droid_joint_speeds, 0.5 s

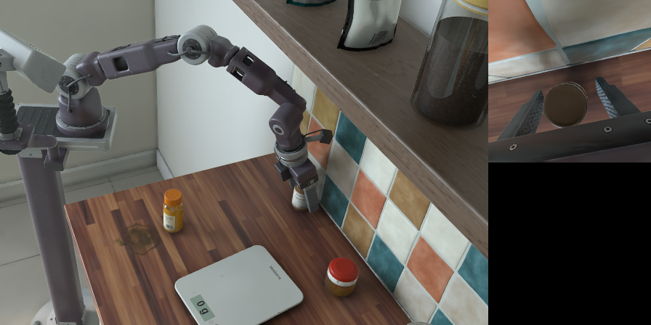R joints 17 59 -12 56 30 55 -62, 658 -201 34, 31 14 -94, 40 -91 0, 76. Camera 399 -1158 952, 9 76 -65, 100 -4 8

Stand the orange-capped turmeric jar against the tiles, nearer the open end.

[0.07, -0.22, -0.01, 0.30, 0.02, -0.04, -0.16, 0.31]
